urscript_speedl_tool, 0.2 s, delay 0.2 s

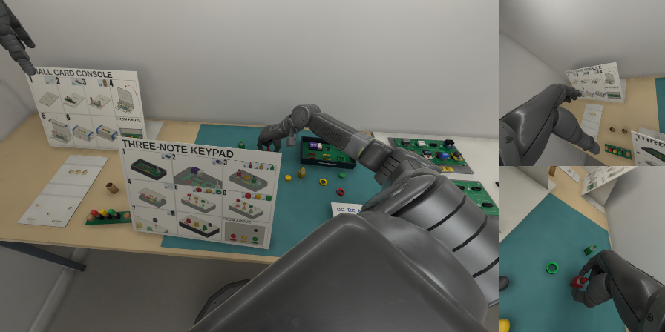R 74 614 539, 0 100 0, -93 0 36, 17, tips 15 24 125, 15 68 125, 7 44 74, -9 40 66, -21 39 60. L -400 177 387, 0 100 0, 57 0 -82, 96, tips 15 12 123, 21 -106 124, 4 -106 125, -13 -107 122, -28 -104 102. Base. Head -35 52. Camera 644, 0 80 61, 100 0 0

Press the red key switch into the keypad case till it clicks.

speedl(in_tool([-0.001, -0.001, 0.002, 0.00, 0.00, 0.00]), a=5) # right
rq_move(238) # right
set_thumb([0.000, 0.015, 0.000]) # right
set_index([0.003, -0.018, 0.000]) # right
set_middle([0.000, 0.000, 0.000]) # right
set_ring([0.000, 0.000, 0.000]) # right
set_little([0.000, 0.000, 0.000]) # right
speedl(in_tool([0.000, 0.000, 0.000, 0.00, 0.00, 0.00]), a=5) # left
rq_move(0) # left
set_thumb([0.000, 0.000, 0.000]) # left
set_index([0.000, 0.000, 0.000]) # left
set_middle([0.000, 0.000, 0.000]) # left
set_ring([0.000, 0.000, 0.000]) # left
set_little([0.000, 0.000, 0.000]) # left
set_base([0.000, 0.000, 0.00])
set_head([0.00, 0.00])
